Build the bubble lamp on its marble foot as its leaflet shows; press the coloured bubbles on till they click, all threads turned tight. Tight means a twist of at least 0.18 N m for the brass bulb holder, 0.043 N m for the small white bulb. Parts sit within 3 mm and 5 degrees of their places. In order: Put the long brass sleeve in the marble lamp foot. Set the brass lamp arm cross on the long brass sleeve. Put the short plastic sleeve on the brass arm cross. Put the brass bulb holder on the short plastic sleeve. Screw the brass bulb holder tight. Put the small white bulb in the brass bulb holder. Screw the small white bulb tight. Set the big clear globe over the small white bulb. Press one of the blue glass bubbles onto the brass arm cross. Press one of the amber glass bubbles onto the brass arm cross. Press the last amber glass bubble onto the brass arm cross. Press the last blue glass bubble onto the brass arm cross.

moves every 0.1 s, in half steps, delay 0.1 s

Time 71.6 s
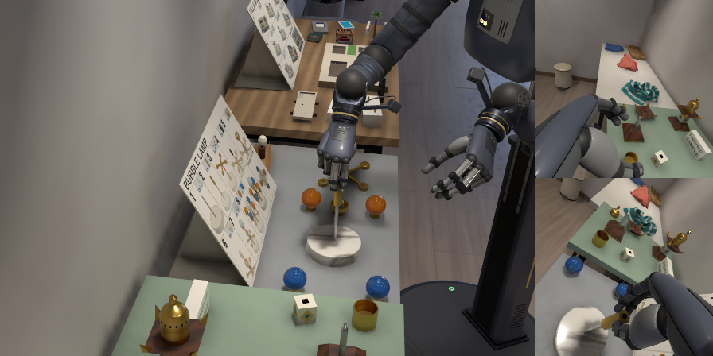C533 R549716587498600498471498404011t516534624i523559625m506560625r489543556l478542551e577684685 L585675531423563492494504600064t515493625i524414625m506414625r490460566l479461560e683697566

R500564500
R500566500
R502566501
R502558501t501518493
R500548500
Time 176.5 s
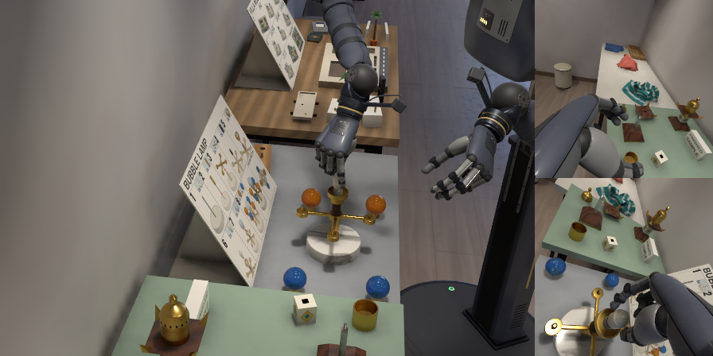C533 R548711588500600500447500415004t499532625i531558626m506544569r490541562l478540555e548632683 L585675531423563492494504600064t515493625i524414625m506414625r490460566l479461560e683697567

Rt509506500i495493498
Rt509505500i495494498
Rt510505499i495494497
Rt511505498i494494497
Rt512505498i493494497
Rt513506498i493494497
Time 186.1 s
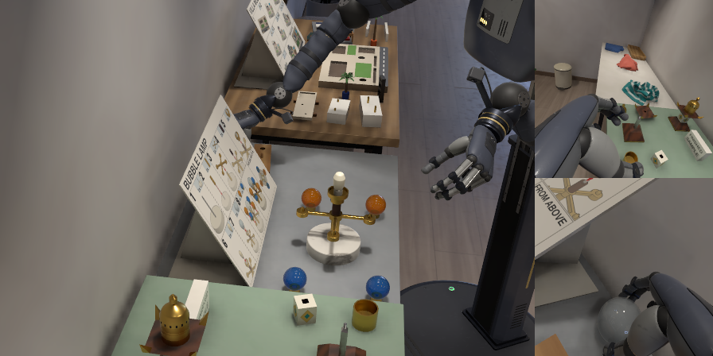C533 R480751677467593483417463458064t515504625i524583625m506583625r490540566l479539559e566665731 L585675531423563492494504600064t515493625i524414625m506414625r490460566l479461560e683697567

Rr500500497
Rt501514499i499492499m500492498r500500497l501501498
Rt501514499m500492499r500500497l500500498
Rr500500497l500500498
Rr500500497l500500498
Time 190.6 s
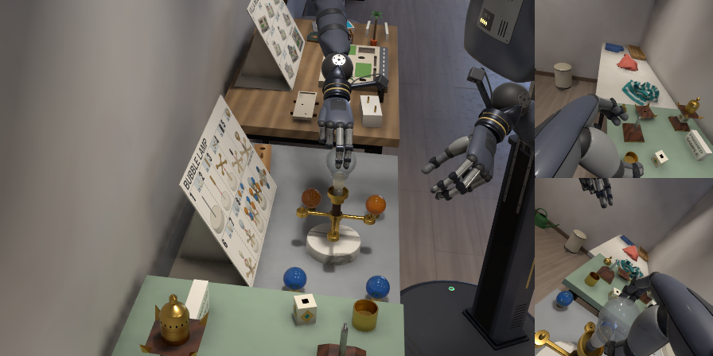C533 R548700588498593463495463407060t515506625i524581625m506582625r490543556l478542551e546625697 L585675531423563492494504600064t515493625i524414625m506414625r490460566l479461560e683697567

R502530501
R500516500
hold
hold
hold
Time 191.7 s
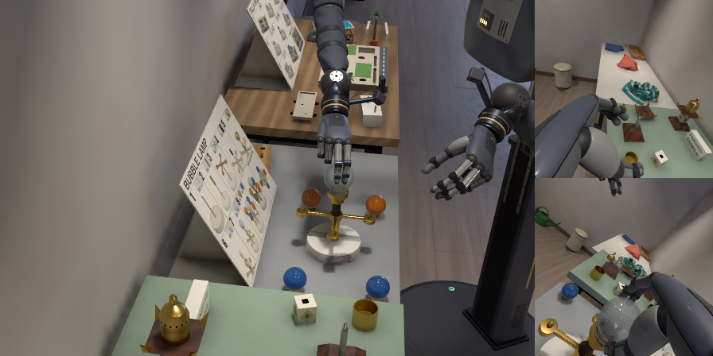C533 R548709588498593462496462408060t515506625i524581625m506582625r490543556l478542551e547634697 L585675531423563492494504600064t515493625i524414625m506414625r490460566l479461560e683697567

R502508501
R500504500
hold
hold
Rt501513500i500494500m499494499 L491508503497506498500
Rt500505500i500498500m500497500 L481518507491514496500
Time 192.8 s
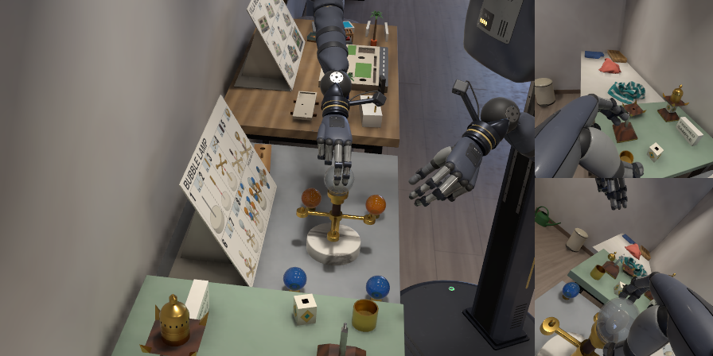C533 R549709588498593462496462408066t515503625i524584625m506584626r490543556l478542551e547634698 L577682534426568498513517598064t515493625i524414625m506414625r490460566l479461560e686695563

R489454564501522498500t500494500i500511500l501498503e497444555 L462536514481528492500
R487470582501528498500t500497500r500498507l501498505e503462569 L462536514482528491500
R486494591503530499500t500501500l500500504e508484575 L462538514482528491500
R485524586504530498500r500500504l500500502 L461538513479528491500
R485550574504528498500r500500502l500500502 L461538513481528492500
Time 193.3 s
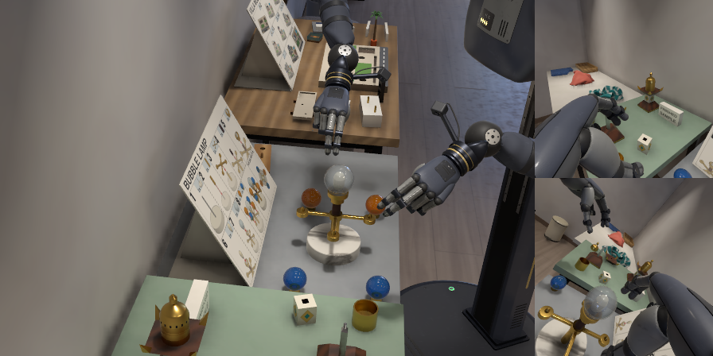C533 R545700606491593464477463410084t515497625i524596625m506596626r490540563l479539556e547623714 L566693538433574505541531586064t515493625i524414625m506414625r490460566l479461560e686690554

R488572562503524499500r500500502 L461540513482528491500
R490582551502520501500l500500502 L461540513482528491500
R492588549503518499500r500500501e522570529 L461542513482526491500
R493586548501516498500l501500501e524564523 L461542513482526491500
R490582544500516500500e526562519 L461542513481528492500
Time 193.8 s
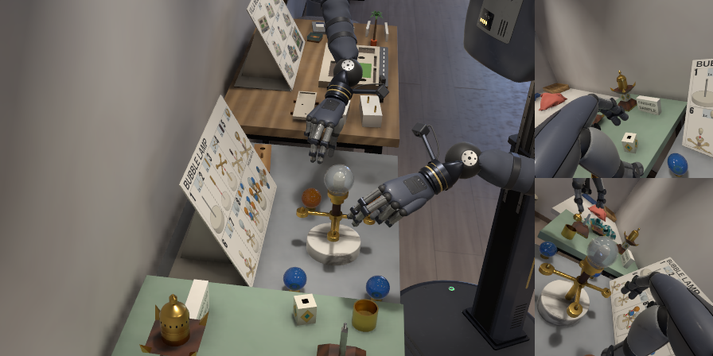C533 R542717622485594469459465416084t515497625i524596625m506596626r490540566l478539559e552639726 L557704541441580508562540567064t515493625i524414625m506414625r490460566l479461560e680686546

R493576541502514501500e525554516 L462542514481528492500
R496558531502512501500e520540510 L462544514482528491500
R496538521500508500500 L461542515482528491500
R498518511 L460544514480528490500
R501506503 L460546514480528490500
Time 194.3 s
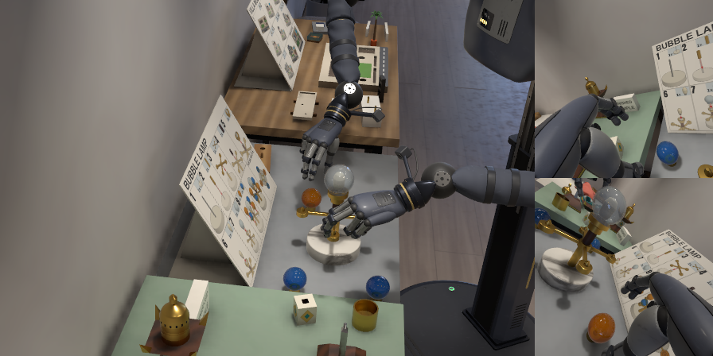C533 R540737633481594472447466422084t515497625i524596625m506596626r490540566l479539559e558652730 L545717545451587507582543538064t515493625i524414625m506414625r490460566l479461560e668682539

L461544515482528491500
L462544514482528491500
L462546514483526494500
L465546513484522495500
L473540509489514495500
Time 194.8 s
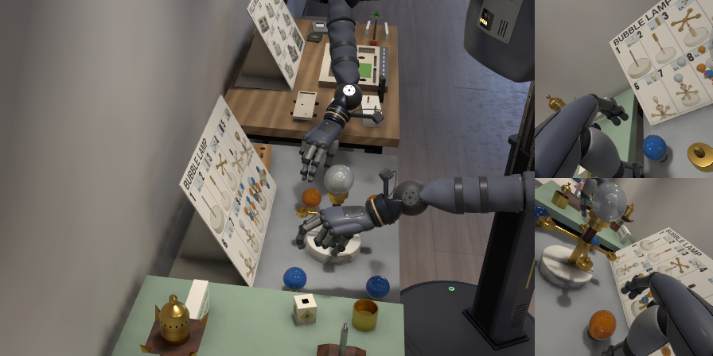C533 R540738633481594472447466422084t515497625i524596625m506596626r490540566l479539559e558652731 L534730549460592502591540507064t515493625i524414625m506414625r490460566l479461560e652676535

L482532502495506497500
L492518502
hold
hold
hold
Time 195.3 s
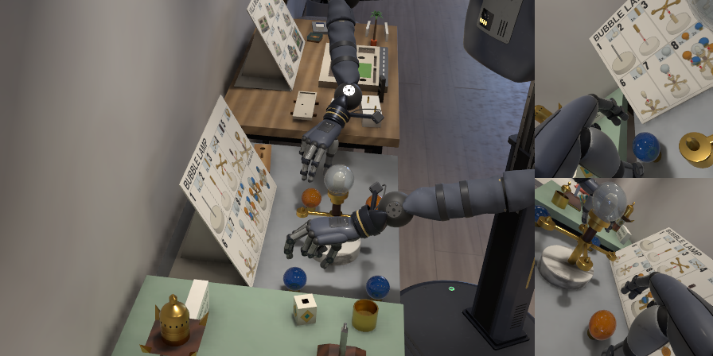C533 R540738633481594472447466422084t515497625i524596625m506596626r490540566l479539559e558652731 L530738550462593500593538499064t515493625i524414625m506414625r490460566l479461560e644675537

hold
L491522503
L482544502
L477554502500502500500
L477550502
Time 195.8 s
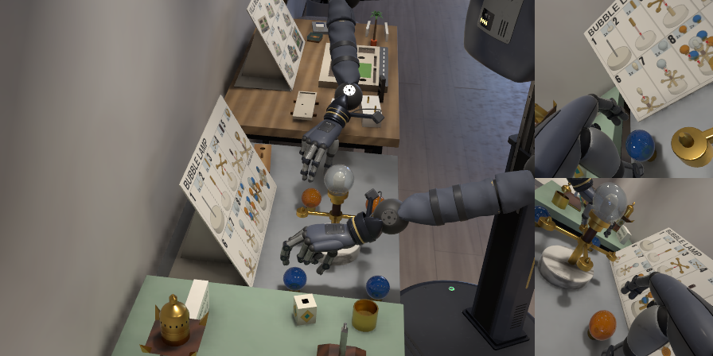C533 R540738633481594472447466422084t515497625i524596625m506596626r490540566l479539559e558652731 L527744550462593501593538499064t515493625i524414625m506414625r490460566l479461560e641676540

L484538502
L490524501
L496510499
hold
hold
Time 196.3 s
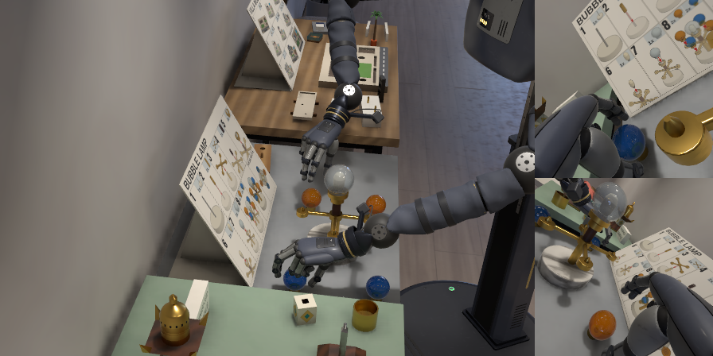C533 R540738633481594472447466422084t515497625i524596625m506596626r490540566l479539559e558652731 L524751551462593501593538498064t515493625i524414625m506414625r490460566l479461560e634677546

Lt500496500i500504500m500504500
Lt500495500i500505500m500505500
Li500505500m500505500
Lt500496500i500505500m500505500
Lt500496500i500505500m500505500
Lt500496500i500505500m500505500
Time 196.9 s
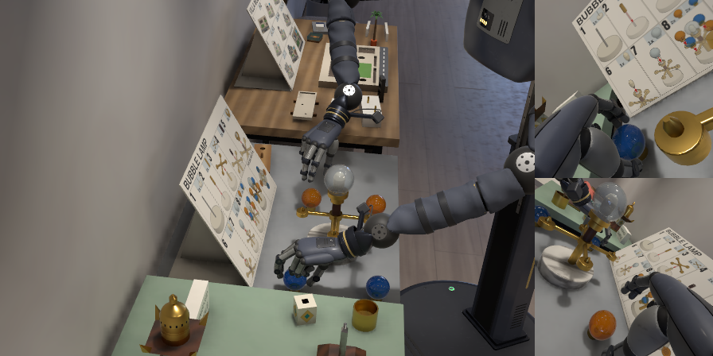C533 R540738633481594472447466422084t515497625i524596625m506596626r490540566l479539559e558652731 L524751551462593501593538498053t515488625i524420625m506420625r490460566l479461560e634678546

Lt500496500i500505500m500505500
Lt500501500i500505500m500505500
Lt500492499i500503499m500503499
Lt501475495i499509498m500509497r500499498l500500498
L500502500t503461489i498515496m500515494r500500497
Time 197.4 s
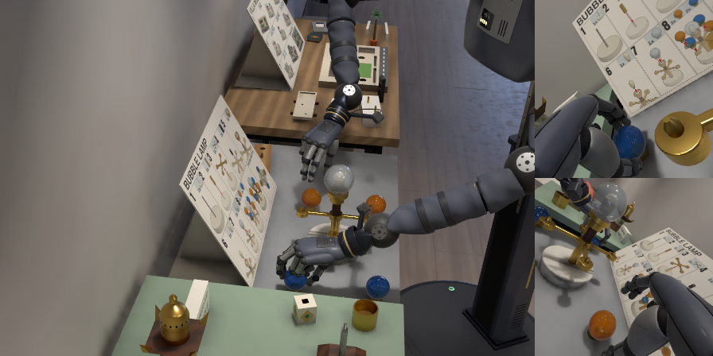C533 R540738633481594472447466422084t515497625i524596625m506596626r490540566l479539559e558652731 L524751551462593501593538498046t515487625i524426625m506425626r490460566l479461560e634678546

Lt504460488i498518496m500518494r500500497l501500497
Lt504460487i498521495m499521493r500500497
Lr500500497l501499498
Lr500500497l501499498
Lr500500497l500500498
Lm500520493l500500498
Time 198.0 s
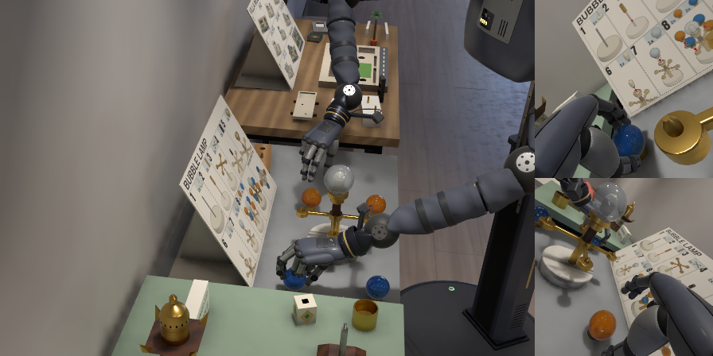C533 R540738633481594472447466422084t515497625i524596625m506596626r490540566l479539559e558652731 L524751551462593501593538498043t515483624i524426625m505425625r490460560l479460555e634678546

Lr500499498l500500498
hold
Lr500499498l500499498
hold
hold
L500502500r499498499l500499499
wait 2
L499480502
L499458504500502500500
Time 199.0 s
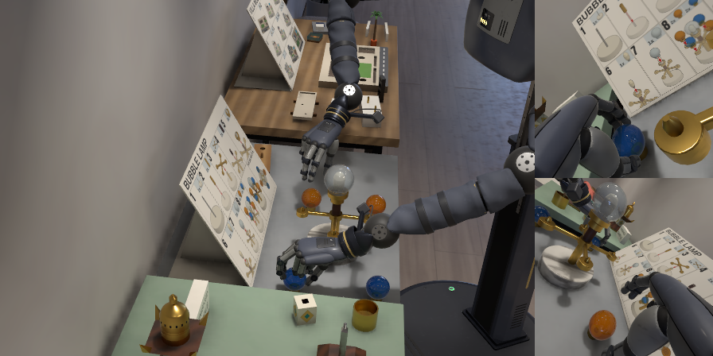C533 R540738633481594472447466422084t515497625i524596625m506596626r490540566l479539559e558652731 L524751551463593501593538498043t515483624i524426625m505425625r490457556l478458551e634678546

L499442516500514500500
L504442531500526500500
L505450539500530500500
L508462543500532500500
L506466542502534501500
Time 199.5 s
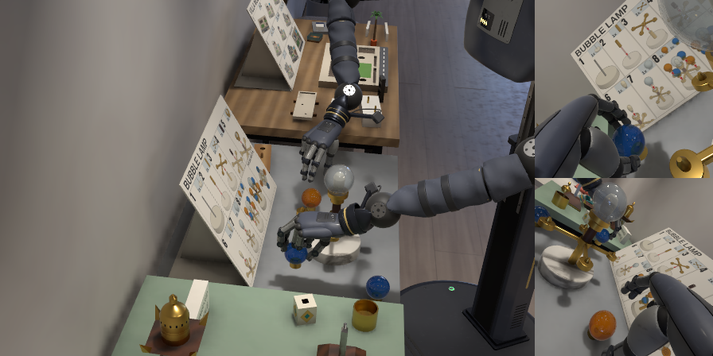C533 R540737633481594472447466422084t515497625i524596625m506596626r490540566l479539559e558652731 L525738557463593506591538483042t515483624i524426625m505425625r490457556l478458551e633666535

L506468542501536498500
L506468542501536498500
L506466542500534500500
L507468545500534500500
L505470544500536500500
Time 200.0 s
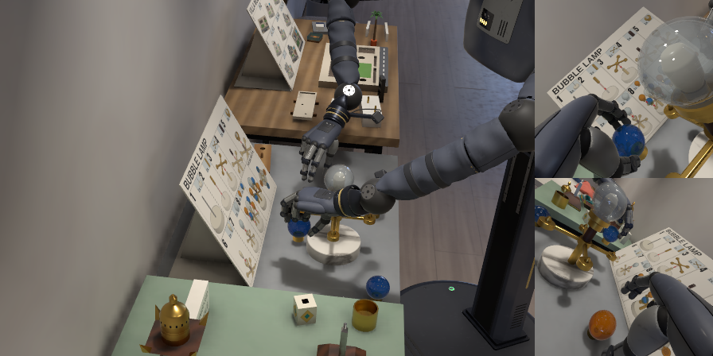C533 R540738633481594472447466422084t515497625i524596625m506596626r490540566l479539559e558652731 L527728571467592519579538453042t515483624i524426625m506425625r490457556l478458551e621646532

L505472544500536500500
L505474544501534498500
L505476544501534498500e470476524
L505476544500534500500t505460486e477488521
L506478542498532499500e477492521
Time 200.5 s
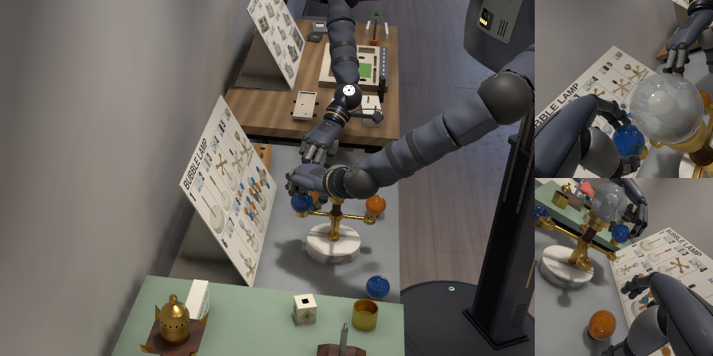C533 R540738633481594472447466422084t515497625i524596625m506596626r490540566l479539559e558652730 L528721583475592529559538429042t515483624i524426625m506425625r490457556l478458551e611635538

L504482538500530500500e481498521
L502500525500520500500e490518515
L501518513500510500500e497528512
L499516504e497522508
hold
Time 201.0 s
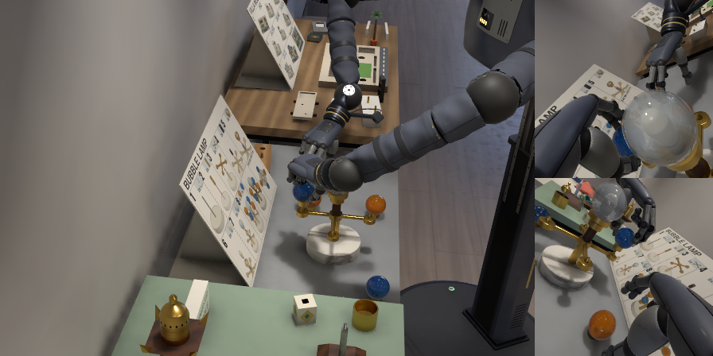C533 R540738633481594472447466422084t515497625i524596625m506596626r490540566l479539559e558652731 L529721590482593533545538419042t516483624i524426625m505425625r490457556l478458551e607637542

L502500501
L502498501500500500500
hold
L500500500
L500502500
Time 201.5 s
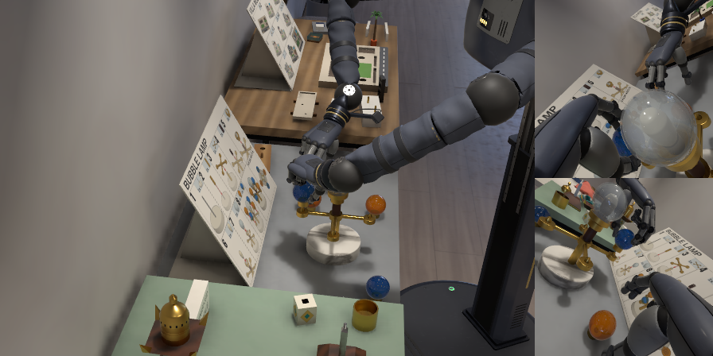C533 R540738633481594472447466422084t515497625i524596625m506596626r490540566l479539559e558652731 L529721591482593533545538419042t516483624i524426625m505425625r490457556l478458551e607638543

L500508500501500498500
L499510502i497522494
L499510502
L500510500
L501512498
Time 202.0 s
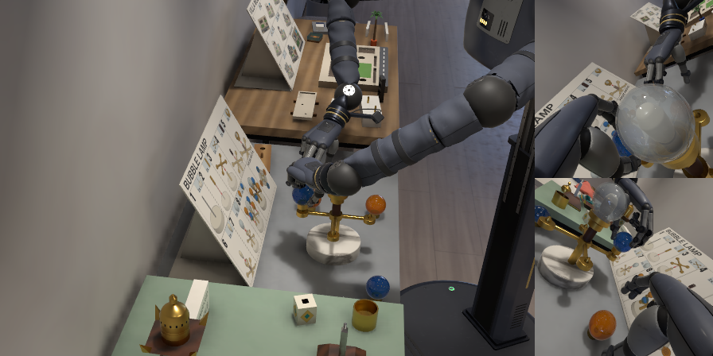C533 R540738633481594472447466422084t515497625i524596625m506596626r490540566l479539559e558652731 L529723591482593533545538419042t516483624i524426625m505425625r490457556l478458551e607640544

L501512498
L500510500
L500510500
L500514500
L500518500t502461486
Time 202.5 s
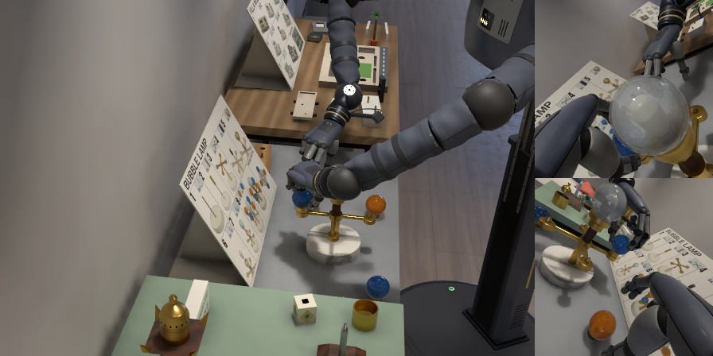C533 R540737633481594472447466422084t515497625i524596625m506596626r490540566l479539559e558652731 L529725591482592534545538419042t516483624i524425625m505425625r490457556l478458551e607642545

L500522500
L500528500
L500532500
L500534500t503461487i498521495
L500538500
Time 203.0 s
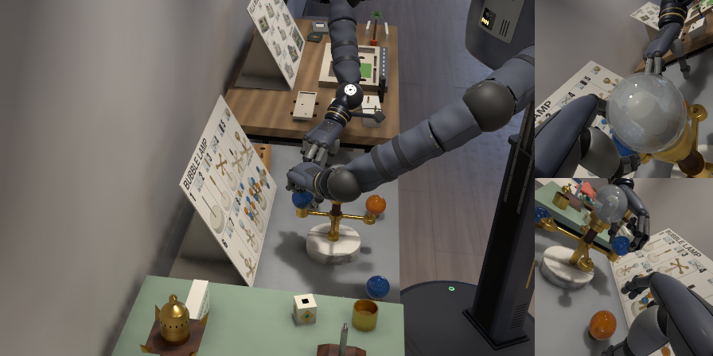C533 R541737633481594472448466422084t515497625i524596625m506596626r490540566l479539559e558652730 L529726591481592534545539420042t516482624i524425625m505425625r490457556l478458551e606644546

L494504498500500500500
L496502499
hold
hold
hold
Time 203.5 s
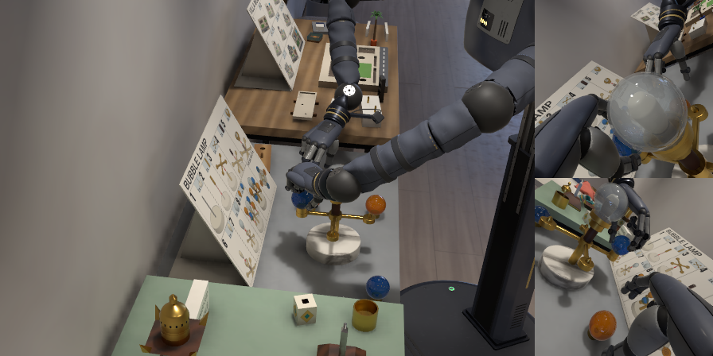C533 R540738633481594472447466422084t515497625i524596625m506596626r490540566l479539559e558653730 L528726590481592535545539420042t517482624i525425625m506425625r490457556l478458551e607644545

hold
hold
L496502499
L496498499
L494496501
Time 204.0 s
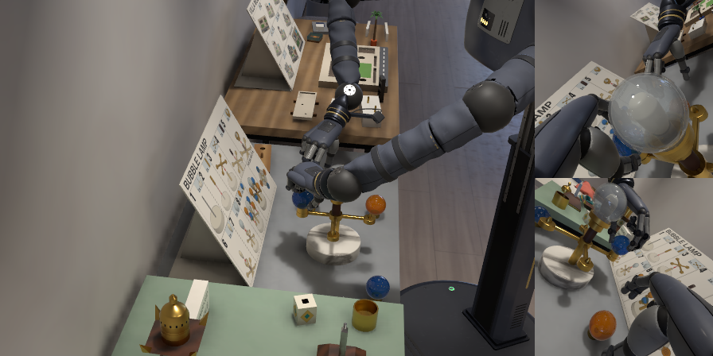C533 R540737633481594472447466422084t515497625i524596625m506596626r490540566l479539559e558652731 L529726590481592534545539419042t517483624i525425625m506425625r490457556l478458551e607643545

hold
L496496499
Lt502460487i497520495m500519494
hold
hold
L500500500500500500500
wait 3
Lt501474494i499512497m500512496
Lt500496500i500502500m500502500
Lt500501500i500499500m500499500
Lt500502500i500497500m500498500
Lt500502500i500496500m500497500
Lt500505500i500494500m500494500r500501502l500501501
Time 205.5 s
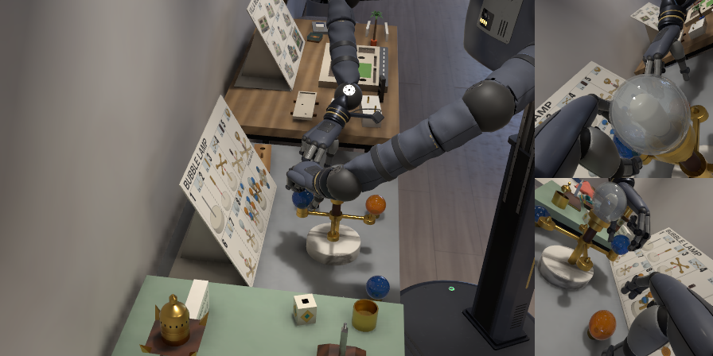C533 R540738633481594472447466422084t515497625i524596625m506596626r490540566l479539559e558652731 L529725591482592534545539419048t517486624i524423625m506423626r490457556l478458551e607643545

Lt499510500i499489500m500489500
Lt499507500i499492500m500491500r500500505l501502505
Lr500501504l501501503
Lt499500500r500503504l501501506
Lr500501505
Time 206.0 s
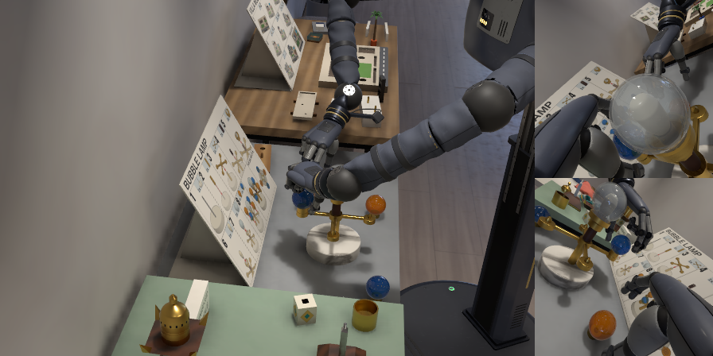C533 R540738633481594472447466422084t515497625i524596625m506596626r490540566l479539559e558652731 L529726591482592534545539419067t516495624i524413626m506412626r490459561l478460555e607643545

Ll500501504
Lr500500502
Lr500500501
L501490498r500500501
L500466493
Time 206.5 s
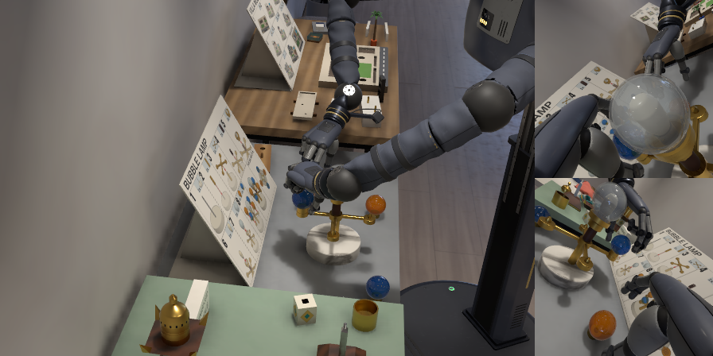C533 R540738633481594472447466422084t515497625i524596625m506596626r490540566l479539559e558652731 L529725591482592534545539419067t515494624i524413626m506412626r490460565l478461560e607643545

L502438487
L505414484
L511400483500498500500
L518396483
L537410488499492497500
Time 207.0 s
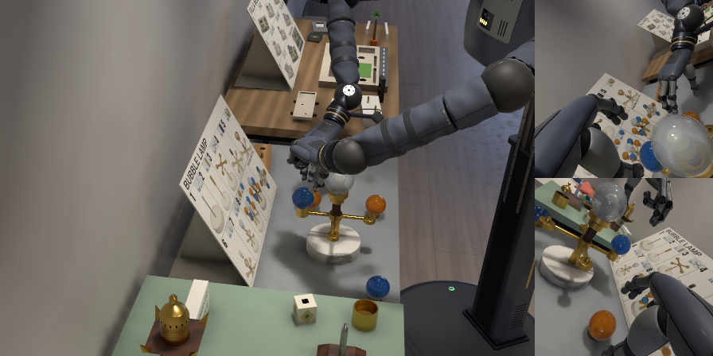C533 R540738633481594472447466422084t515497625i524596625m506596626r490540566l479539559e558652731 L530707587481592534545539420067t515494624i524413626m506412626r490460566l478461560e611629537

L568440499499480497500
L596470510499472497500
L609486519499468497500
L607500527498468496500
L599520538498468496500
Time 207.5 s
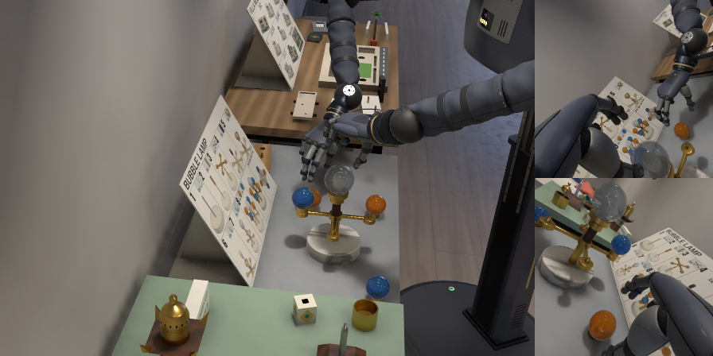C533 R540737633481594472447466422084t515497625i524596625m506596626r490540566l479539559e558652731 L552693588476593528564537432067t515494624i523413626m506412626r490460566l478461560e631614522

L585542549498470496500
L567560555497474498500
L550574559497476498500
L540580560498478499500
L537580560498478499500
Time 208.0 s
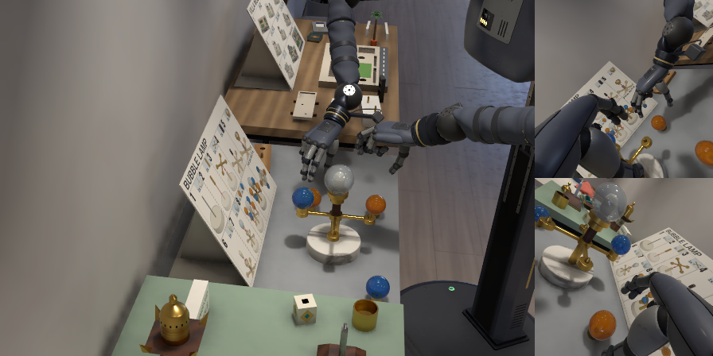C533 R540737633481594472447466422084t515497625i524596625m506596626r490540566l479539559e558652731 L572708602472594518580533450067t515494624i523413626m506412626r490460566l478461560e643634518

L538580563498480499500e487602542
L538580563498480499500e487598549
L534580558498480499500e493594555
L524574547498484499500e496578550
L509558530500492500500e498552537
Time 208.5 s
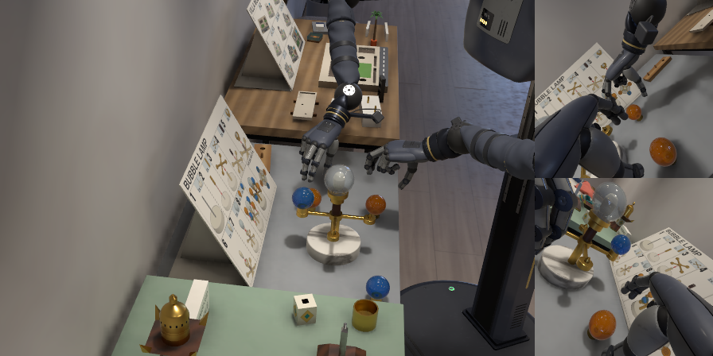C533 R540737633481594472447466422084t515497625i524596625m506596626r490540566l479539559e558652731 L581730618471595511589531466067t515494624i523413626m506412626r490460566l478461560e641663530

L500538514
L498516503
L500504500
hold
hold
hold
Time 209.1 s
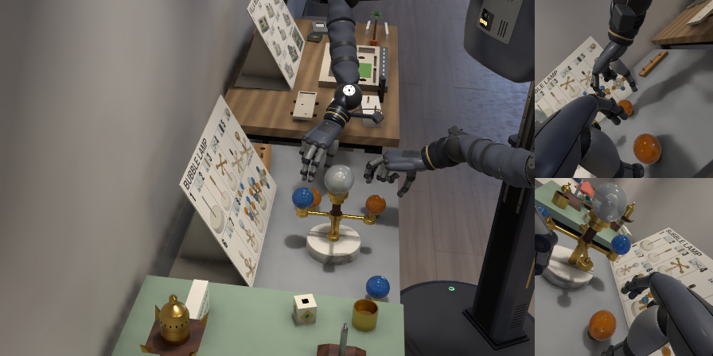C533 R540738633481594472447466422084t515497625i524596625m506596626r490540566l479539559e558652731 L581737621470595511589532468067t515494624i523413626m506412626r490460566l478461560e640670535

hold
L501498498
L501498498500498500500
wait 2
L496516502t500498500i500501500m500501500
L492534505500502500500t500490500i500504500m500505499r500500499l501499499
